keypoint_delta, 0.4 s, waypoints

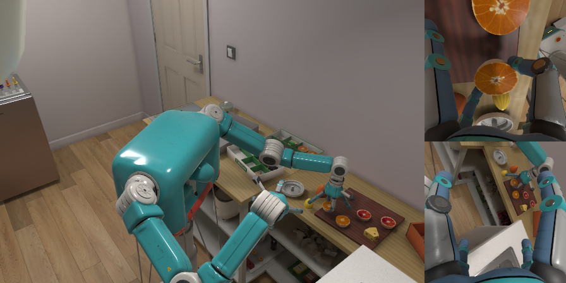R 178 763 815, 26 64 73, 93 4 -37, 126, tips 0 -73 123, 72 0 123, 0 72 123, -72 0 123. L 492 1109 1172, -7 100 -3, -16 -4 -99, 50, tips 0 31 123, 87 0 116, 0 -33 123, -89 0 115. Base. Camera 1172, -2 54 84, 100 3 0

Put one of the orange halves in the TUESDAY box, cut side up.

R500500500500500500500500500 L479442528511503522518498492t500496499i504500496m500505499r498500498 B500500500
